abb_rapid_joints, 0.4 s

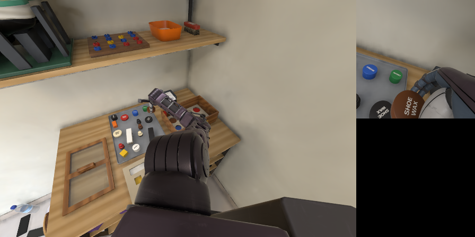R joints -22 44 45 92 29 -68 52, 304 -619 142, 23 7 -97, 25 -97 -1, 49, tips 13 7 105, 20 69 105, 5 69 105, -8 36 47, -18 35 43. Torso joints 826. Base. Head -83 49. Camera 59 -82 685, 8 -65 -75, -99 -12 0
MoveAbsJ [-21.5,44.0,44.8,91.7,29.0,-68.0,51.9], vmax, fine, tool0;
g_MoveTo 48.6;
Set_thumb [12.7,7.5,104.5];
Set_index [20.0,68.6,105.4];
Set_middle [5.1,68.7,105.2];
Set_ring [-8.3,35.6,46.8];
Set_little [-18.4,35.0,43.0];
Set_torso [826.3];
Set_base [0.0,0.0,0.0];
Set_head [-83.0,48.7];

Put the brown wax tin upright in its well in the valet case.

MoveAbsJ [-31.8,35.4,58.0,95.8,29.0,-67.4,50.4], vmax, fine, tool0;
g_MoveTo 33.8;
Set_thumb [13.6,22.1,103.4];
Set_index [19.2,60.2,104.5];
Set_middle [5.2,62.2,104.2];
Set_ring [-8.4,35.3,46.9];
Set_little [-18.0,34.7,43.4];
Set_base [0.1,0.1,0.0];
